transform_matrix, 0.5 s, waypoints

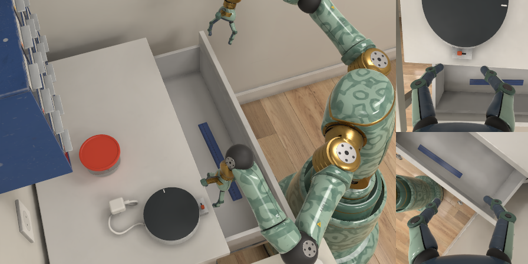R 527 -83 328, 4 46 -89, 100 -9 0, 58, tips 0 -35 97, 0 34 97. L 346 376 268, 28 27 -92, 71 -70 1, 50, tips 0 31 97, 0 -30 97. Camera 168 822 1357, 23 -47 -85, -90 -43 0
right matrix: 0.076 0.996 0.042 0.527 0.884 -0.087 0.460 -0.083 0.461 0.002 -0.887 0.328; gripper: 0.058; thumb: 0.000 -0.035 0.097; index: 0.000 0.034 0.097
left matrix: 0.645 0.712 0.279 0.346 0.660 -0.702 0.267 0.376 0.386 0.012 -0.923 0.268; gripper: 0.050; thumb: 0.000 0.031 0.097; index: 0.000 -0.030 0.097

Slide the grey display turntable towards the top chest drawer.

right matrix: 0.076 0.996 0.041 0.527 0.884 -0.087 0.460 -0.083 0.462 0.002 -0.887 0.328; index: 0.000 0.034 0.096
left matrix: 0.651 0.706 0.278 0.362 0.649 -0.708 0.279 0.389 0.394 -0.001 -0.919 0.216; gripper: 0.057; thumb: 0.000 0.034 0.097; index: 0.000 -0.034 0.097
